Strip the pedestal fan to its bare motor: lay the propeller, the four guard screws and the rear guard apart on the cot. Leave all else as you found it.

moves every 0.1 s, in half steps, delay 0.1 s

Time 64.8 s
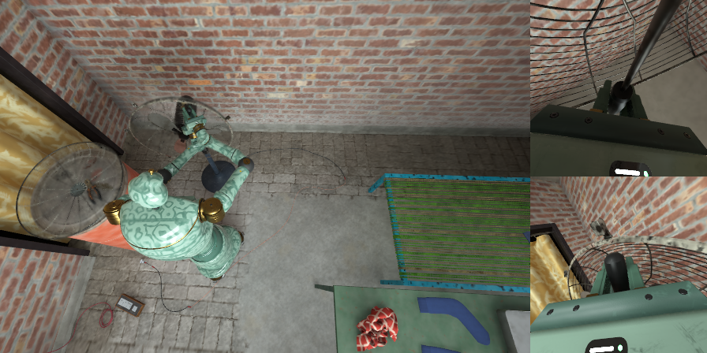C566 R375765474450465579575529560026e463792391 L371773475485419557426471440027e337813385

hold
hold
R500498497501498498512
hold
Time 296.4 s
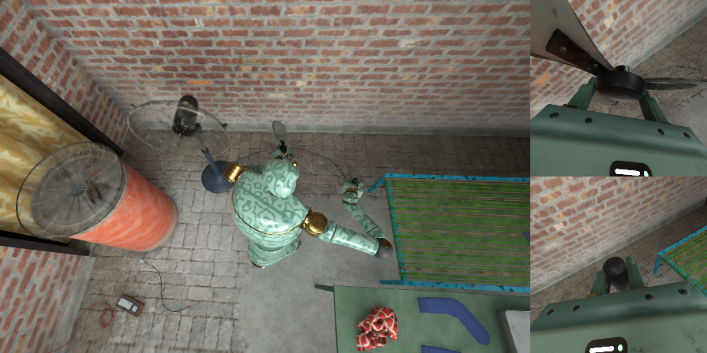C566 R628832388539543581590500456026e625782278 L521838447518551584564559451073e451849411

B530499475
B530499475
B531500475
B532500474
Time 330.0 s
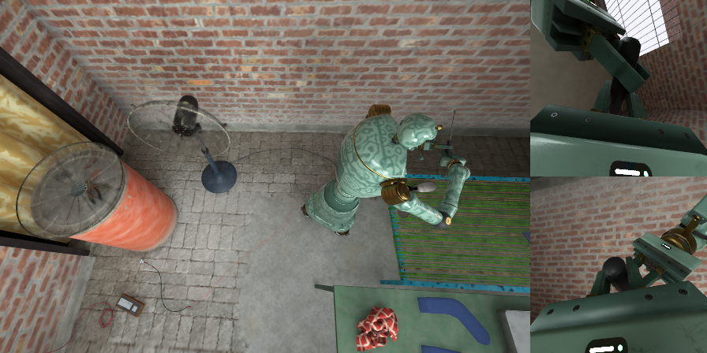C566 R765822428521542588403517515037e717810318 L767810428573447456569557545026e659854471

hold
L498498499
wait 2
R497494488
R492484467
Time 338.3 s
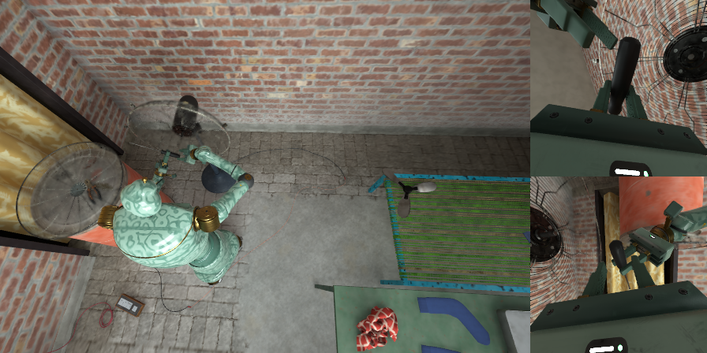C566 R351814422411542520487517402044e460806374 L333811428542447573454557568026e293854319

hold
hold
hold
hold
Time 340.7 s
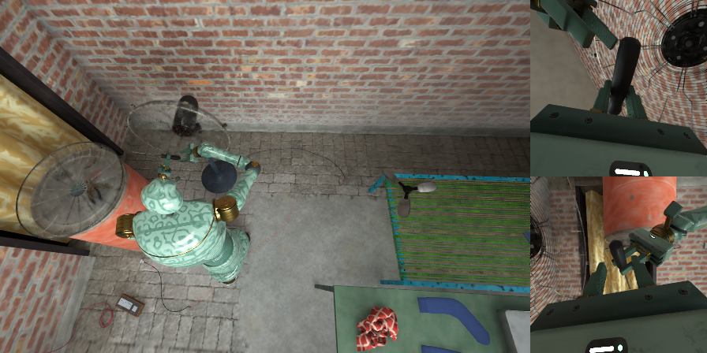C566 R356814420409542503505517402044e472806392 L337810422528447580442557558026e318854308

R548480503507504498500 L471460519484496535500
R527488507511506495500 L470462518485496534500
R511496513516508495500 L467462518485496534500
R501504516520510493500 L464462519484494535500
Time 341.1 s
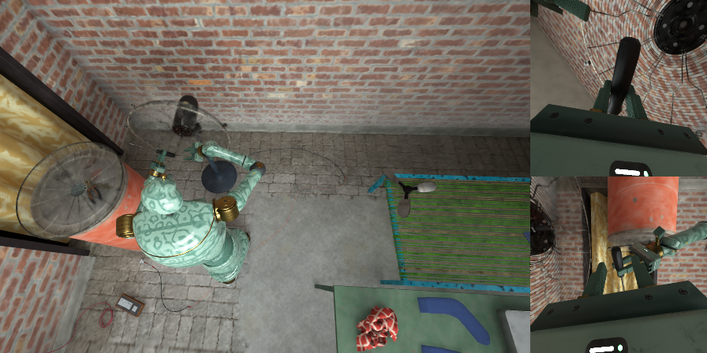C566 R365810421410543508502523403044e480802390 L331802427537465586426546550026e280839317

R493508517521512491500 L465462517484494535500
R485508517523514489500 L465462517484496535500
R485510517523514489500 L464464519483496537500
R485510517524512490500 L464462519485494538500
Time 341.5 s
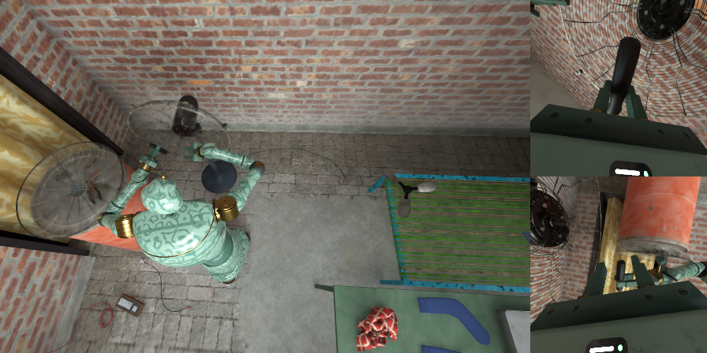C566 R363813425415547524495539408044e477803391 L324793431540486591414530542026e258809325

R487510518524512490500 L463460517486494537500
R485508517521514491500 L464458516484496535500
R485508517521514491500 L464458516483496534500
R484508518524514490500 L465458517485494534500
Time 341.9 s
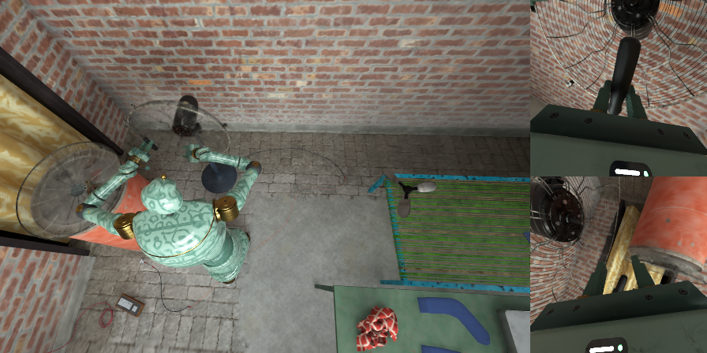C566 R360815428421548538491552415044e472805392 L317787435537504593408513536026e252790327

R486510519524514490500 L465456517485496534500
R487508518521514491500 L467458515484496535500
R487508518521514491500 L466462512484496535500
R487508515524512490500 L465472511484496535500
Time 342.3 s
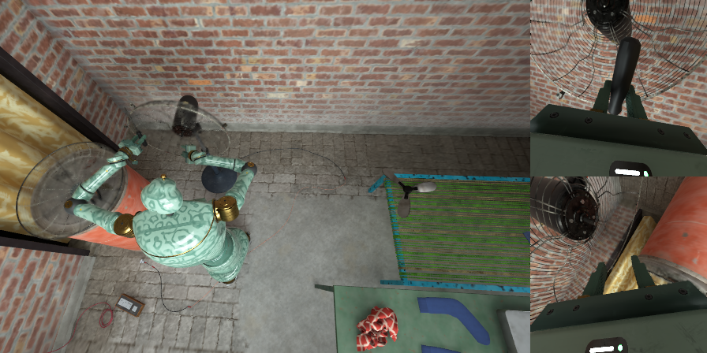C566 R357817433429545554487567427044e465810393 L309778438530524592406492532026e252774329

R487506515524512490500 L463486510485496534500
R485506517523514492500 L464502509487498535500
R485506517524514490500 L464518506493500537500
R487506515523514489500e467512498 L463532503496504536500
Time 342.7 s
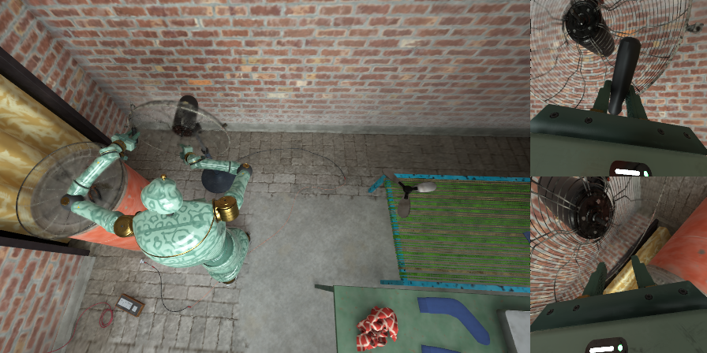C566 R353819437439538569486581443044e456815392 L300776441517542589411468532026e253767332

R487506515523514489500 L461548499497506538500
R487506515523512492500 L460560498497506538500
R487508515523512492500 L460568498497506538500
R488506516524514490500 L460568498497506538500e496512492
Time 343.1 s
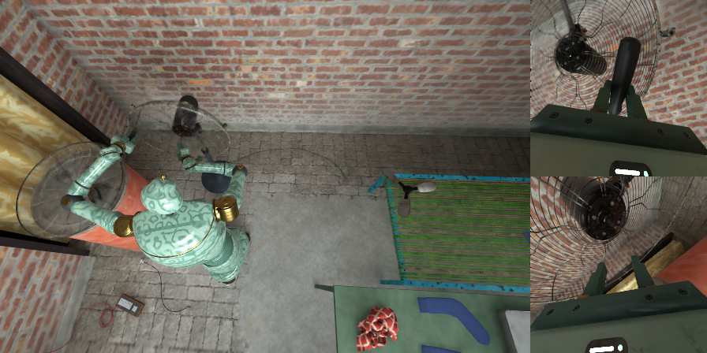C566 R350820441449529581487590459044e449818391 L292787442508547588424445536026e252770331

R487506515523514489500 L461570496497506538500
R487506515521512491500 L462568497499506536500
R488506513523512492500 L461568496496506536500
R488504513524514490500 L460566498496506536500
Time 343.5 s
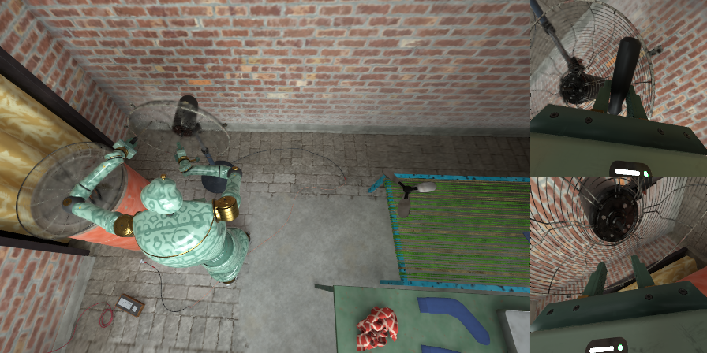C566 R348822444458520588490596474044e443820390 L284801441500549587442429540026e252772330

R487504515523514489500 L461568496497506538500
R485504517523512489500 L462566497497506538500
R486502519523512492500 L466560502497506538500
R485502521522512494500 L473554510499506536500
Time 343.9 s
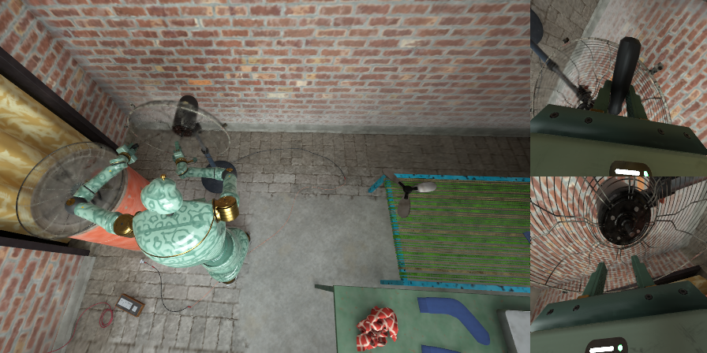C566 R344823449469505595497600494044e432821388 L275818441488550586469416544026e252778330

R484502525515508493500 L479544519498504530500
R482500531e470480508 L487536528498504523500e514508535
R481498536e471476509 L497524538
R482500539500500500500e469478505 L506512546
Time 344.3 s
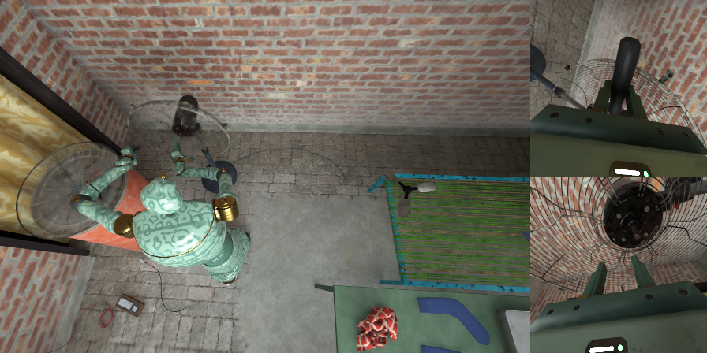C566 R340823455474497597500600503044e425818388 L271827447481548586488412546026e255781337

R481498540e468476504 L513504554
R479500542 L518500560
R478498544 L523496564502500501500
R481498540 L521494560
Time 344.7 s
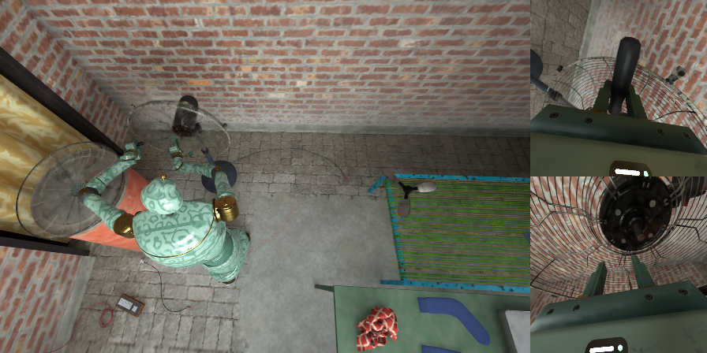C566 R336824465474497597500600503044e416812388 L273829459481548586488412546026e262781349

R491498523 L514494535
R498498506
hold
hold
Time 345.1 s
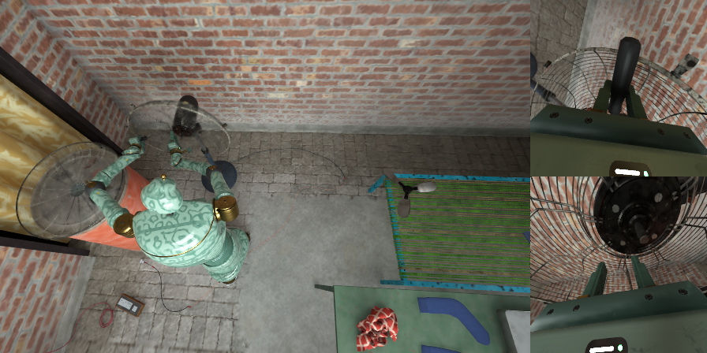C566 R334823469474497597500600503044e413811388 L276828466481547586488412546026e265782353

L500498500
hold
hold
hold
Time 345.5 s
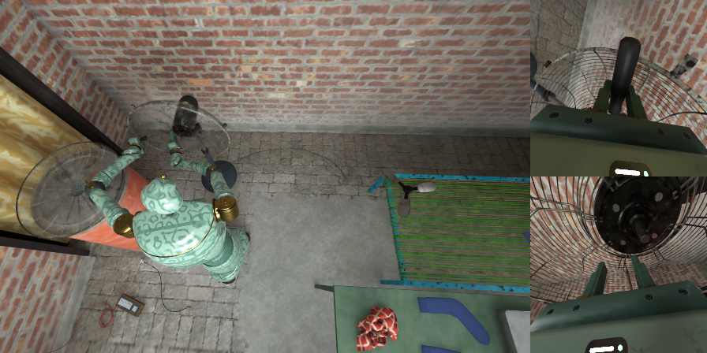C566 R334823469474497597500600503044e413811388 L276828466481547586488412546026e265782353

hold
L520500500
L540502502
L545504506
L540502507
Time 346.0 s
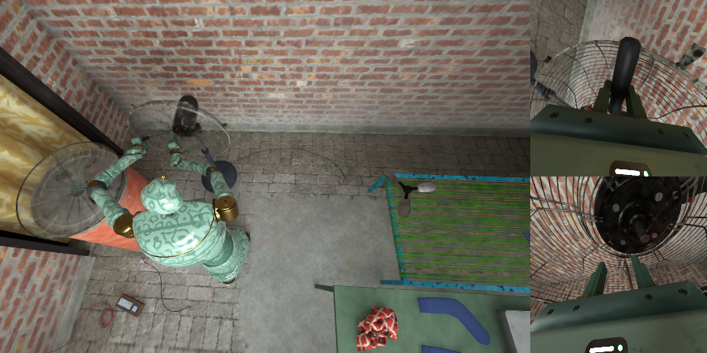C566 R334823469474497597500600503044e413811388 L282829467481547586488412546026e267783355

L527500507
L519498509
L508498506
hold
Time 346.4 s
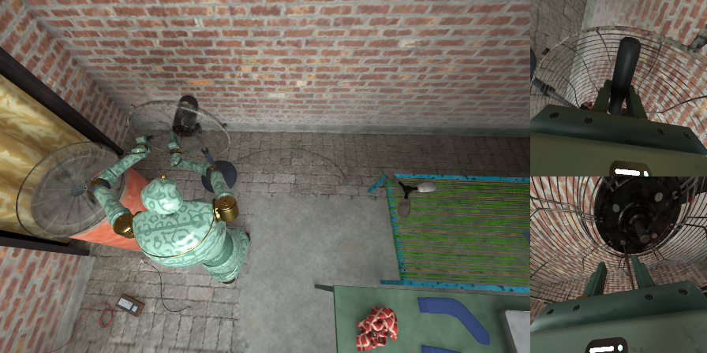C566 R334823469474497597500600503044e413811388 L286829469481547586488412546026e269783358

hold
hold
L501498498
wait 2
L499498502
L496496505
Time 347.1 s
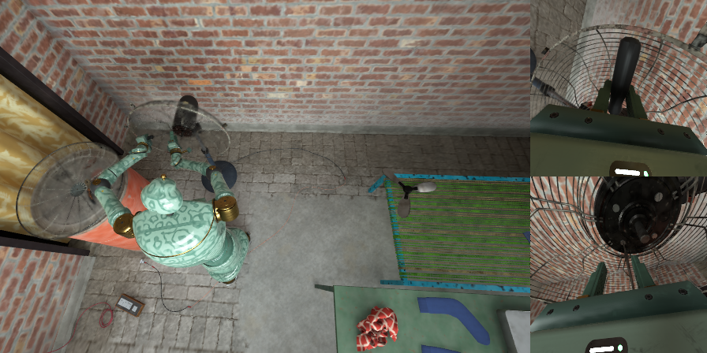C566 R334823469474497597500600503044e413811388 L286829469481547586488412546026e269784358

L495496506
L497498508
L496498505
L496498505
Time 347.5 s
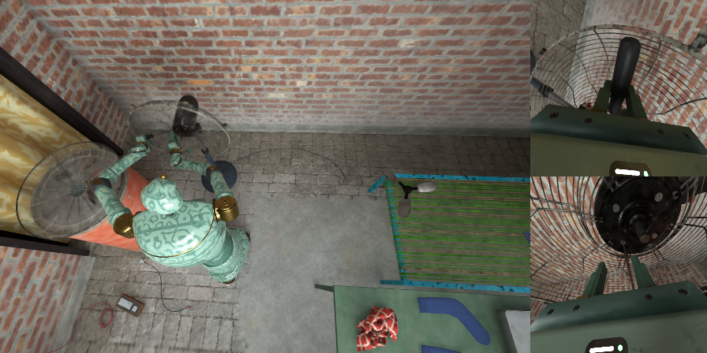C566 R334823469474497597500600503044e413811388 L285829470481547586488412546026e270783359

L496498505
L496498505
L498496506
L499496504
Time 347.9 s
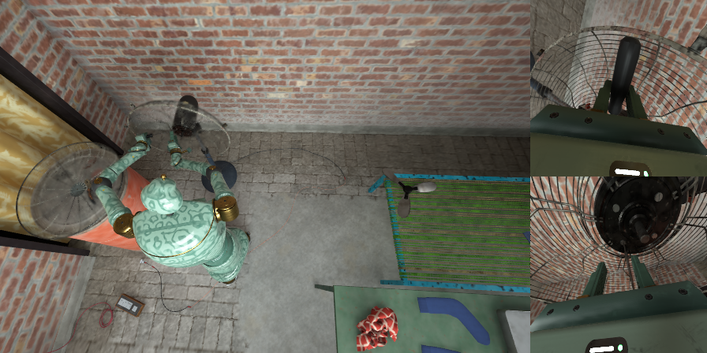C566 R334823469474497597500600503044e413811388 L284829472481547586488412546026e271783360

L499496504
L499496504e507492510
hold
hold
